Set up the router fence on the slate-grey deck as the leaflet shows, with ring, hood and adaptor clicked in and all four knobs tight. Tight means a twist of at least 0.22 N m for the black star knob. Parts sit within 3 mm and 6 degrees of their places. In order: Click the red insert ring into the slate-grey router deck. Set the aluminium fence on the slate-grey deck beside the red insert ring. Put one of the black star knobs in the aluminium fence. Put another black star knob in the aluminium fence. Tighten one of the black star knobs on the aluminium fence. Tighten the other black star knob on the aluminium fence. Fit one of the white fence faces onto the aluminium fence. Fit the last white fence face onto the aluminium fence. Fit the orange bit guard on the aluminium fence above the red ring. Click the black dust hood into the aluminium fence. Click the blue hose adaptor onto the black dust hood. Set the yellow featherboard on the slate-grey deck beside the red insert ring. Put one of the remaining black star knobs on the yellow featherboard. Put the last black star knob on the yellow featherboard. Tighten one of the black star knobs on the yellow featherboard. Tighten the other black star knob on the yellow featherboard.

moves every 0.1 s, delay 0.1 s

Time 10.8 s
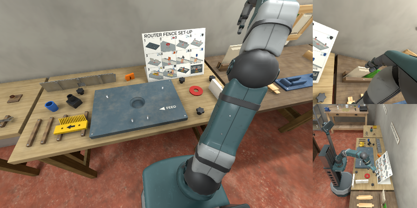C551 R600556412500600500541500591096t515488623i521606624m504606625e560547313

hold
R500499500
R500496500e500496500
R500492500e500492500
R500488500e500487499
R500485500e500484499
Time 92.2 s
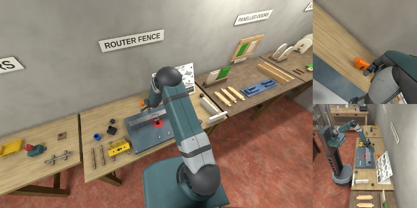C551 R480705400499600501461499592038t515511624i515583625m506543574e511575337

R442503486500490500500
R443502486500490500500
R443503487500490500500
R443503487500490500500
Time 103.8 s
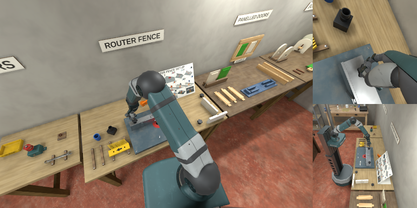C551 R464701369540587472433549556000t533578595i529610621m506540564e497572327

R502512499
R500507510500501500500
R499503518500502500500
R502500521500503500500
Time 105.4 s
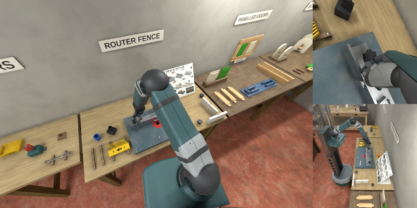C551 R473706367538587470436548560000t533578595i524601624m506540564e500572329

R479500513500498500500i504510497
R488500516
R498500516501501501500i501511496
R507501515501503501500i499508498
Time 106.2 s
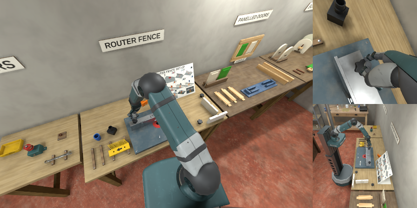C551 R468706374539587470436549559000t533578595i534618617m506540564e499576331

R516500495500502500500i494494503
R515500489i495492503
R512500484i498492503
R504500481499498499500i499492503
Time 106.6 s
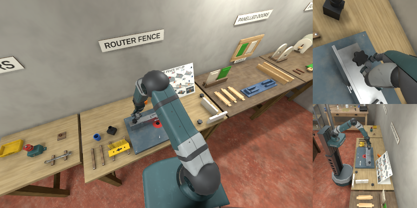C551 R474707373537588469438548562000t533578595i525618618m506540564e502574331

R495500481499496499500i501492504
R483500487499495499500i504494503
R475500496500495500500i506497501
R474501505500495500500i506502500
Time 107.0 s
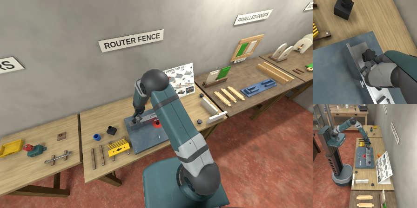C551 R473706367538587469436549560000t533578595i521602624m506540564e500572329

R478500511i505507498
R487500514i505513497
R495500515501501501500i503517496
R500500511501502501500i503519496
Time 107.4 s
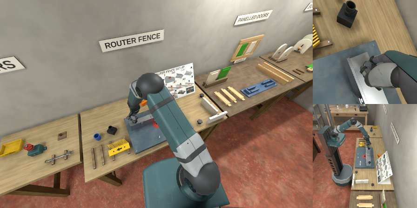C551 R466706369541587471434550556000t533578595i530590626m506540564e497575330

R502500508i499518495
R504501506i496514495
Ri496511496
R502500501i495507497
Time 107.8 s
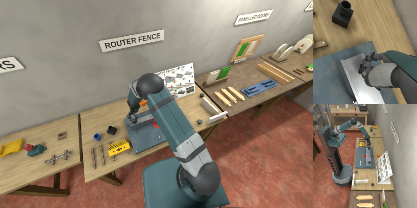C551 R465707371540587471434549557000t533578595i535611620m506540564e497576329

R503500502500501500500i495506498
R506500507500502500500i494503499
R510500510500503500500
R513500510500504500500i496497502
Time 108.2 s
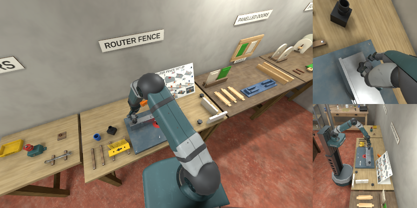C551 R466707373539587471435549558000t533578595i530621616m506540564e498576330

R514500506500504500500i500490504
R514500500i501492504
R515500493500502500500i502491504
R513500486i502493503
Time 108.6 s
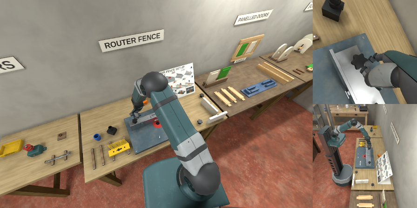C551 R472707375538587469438549561000t533578595i526617618m506540564e501576332

R508500482500499500500i502490503
R500500480500497499500i503490503
R490501482499495499500i506493502
R480501490499494499500i504497501
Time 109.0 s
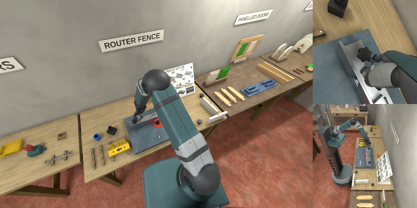C551 R475707369537588469438548562000t533578595i525606622m506540564e501572330

R475501499500495500500i505500500
R476501507500496500500i504505499
R482500511
R491500514i501515497
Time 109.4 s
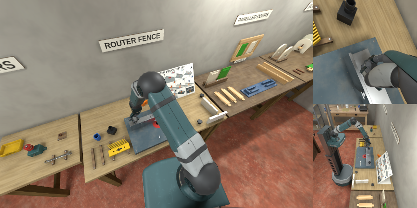C551 R468707368540587471434549557000t533578595i531593625m506540564e497574329

R500500514501502501500i501514496
R507501515501504501500i498512497
R513501514500504500500i495509497
R516501512500504500500i493504499
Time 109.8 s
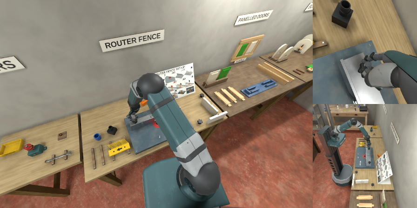C551 R466707372539587471435549558000t533578595i538611620m506540564e498576330

R518501507500504500500i492500500
R517501500500503500500i494498501
R516500493499502500500i493497502
R514500487i495495503
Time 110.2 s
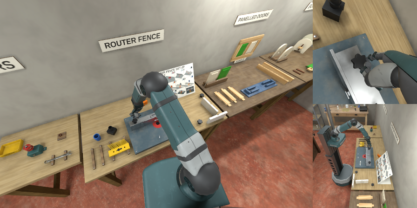C551 R471707375537588469437548561000t533578595i531620616m506540564e500576332

R509501482i497493504
R501501480500498500500i498491504
R492501482500496500500i501490504
R481501489499494499500i506492504
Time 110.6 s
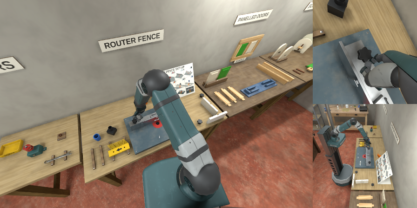C551 R475707370537588469438548562000t533578595i519616619m506540564e501573330

R473500497499493499500i508496502
R472501506i508501500
R478501511i507508498
R489500514i506514497
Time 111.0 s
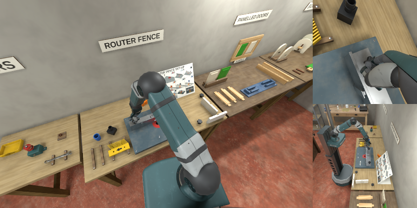C551 R468707368540587470435550557000t533578595i525590626m506540564e497575329

R499500516501501501500t500500499i504519496
R506501518501503501500i502520496
R508501518501504501500i499521495
R508501515i494521494
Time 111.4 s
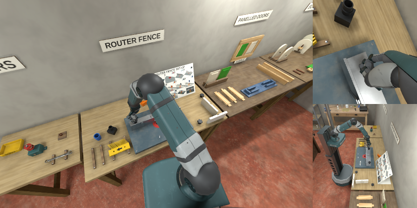C551 R466707371540587470435550557000t533578594i538594625m506540564e497577331

R508502511i489515495
Ri491507498
Ri493501500
R498500500i492499501
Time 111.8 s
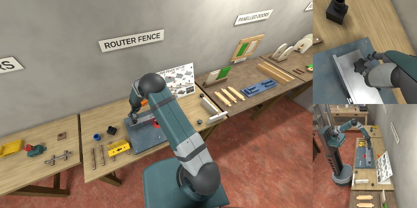C551 R467707374539587470436549559000t533578594i533620617m506540564e498577331

R491500502500499500500i493499501
R490500501500498500500i495496502
R499500496i501492504
R507500495500501500500i504492503
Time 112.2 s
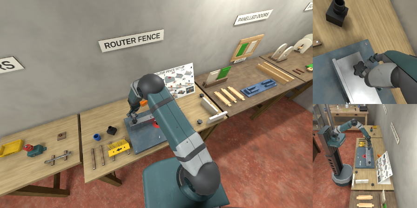C551 R465707374539587471435549558000t533578594i525619617m506540564e497578331

R508500499i504494502
R508500501500501500500i502493503
R509500501500502500500i501494503
R511501498i499493503
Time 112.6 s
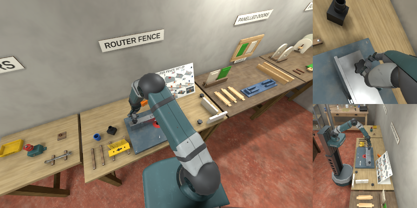C551 R467707374539587471435548559000t533578594i530618618m506540564e498577331

R511501496i499490504
R510501493i498488505
R510501492499501499500i499485506
R509502491i500483508
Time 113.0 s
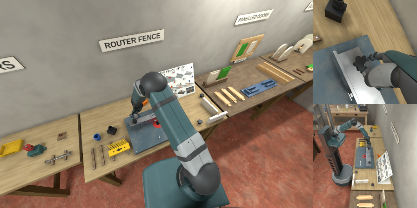C551 R470707373537588471436548561000t533578594i529622615m506540564e500576331

R508502490i501481508
R507501490i502479509
R505501490i504478508
R503501490i507479507
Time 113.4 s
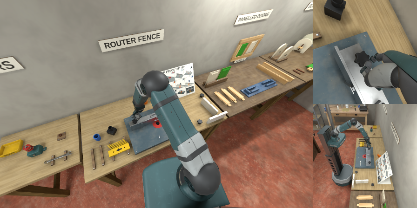C551 R473708372536588470438547562000t533578594i522619617m506540564e501574330

R502501491i507479507
R501501491i508480506
Ri508482505
R498501493i508487503
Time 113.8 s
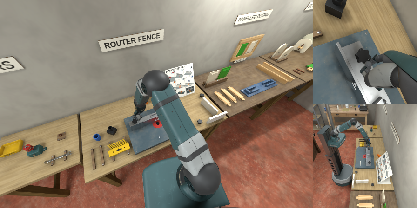C551 R474708371536588469438548563000t533578594i523605623m506540564e501574330

Ri501507499
Ri499512498
Ri499511497
R499500501500500500500i499512496
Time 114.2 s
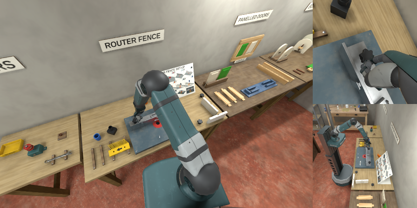C551 R474708370538587469437549561000t533578594i529596626m506540564e501574331

R500500500i499512496
R505498496500501500500
R508492493i500513496
R506481495i500511496
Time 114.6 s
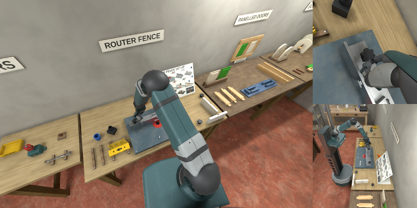C551 R475708369538587469437549561000t533578594i528604624m506540564e501573330

R496476500i501505498
R478484510500498500500i501499500
R466495517500496500500i501497501
R468502517500496500500
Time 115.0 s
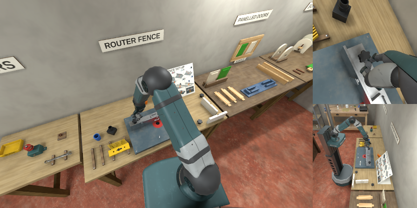C551 R473700369538587470437548560000t533578594i528613620m506540564e501569328

R478502511500497500500
hold
R498500501
hold
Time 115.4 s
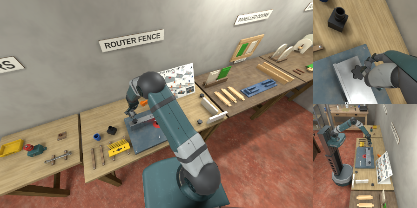C551 R463701374539587471434549557000t533578594i529610621m506540564e498574328

hold
R508504507500502500500
R514509513500504500500
R513515510
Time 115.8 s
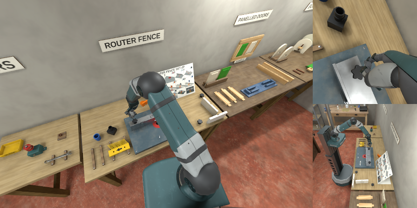C551 R464701375539587471435549558000t533578594i529610621m506540564e498574329

R506517503
R502512495
R502505490
R505501490
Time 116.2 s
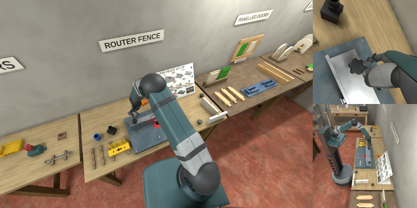C551 R468707377538587470436549560000t533578594i529610621m506540564e499578332

R507501492i501497501
R507501492i502495502
R508501491499500499500i502494503
R509502491i502492504
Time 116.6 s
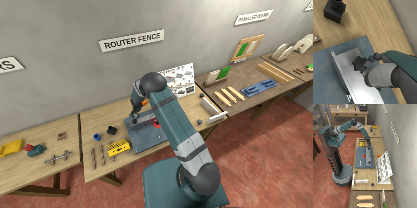C551 R469707374538588470436548561000t533578594i528618617m506540564e499576331

R509502491499500499500i503489505
R508502490i503486506
R508502490i502483508
R508502491i502479510
